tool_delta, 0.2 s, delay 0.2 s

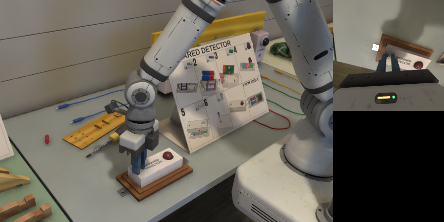R -35 569 670, 0 100 0, 45 1 89, 14. Base. Camera 631, 3 51 86, 100 -6 0

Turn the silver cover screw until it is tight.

R500500500500500401500 B500500500
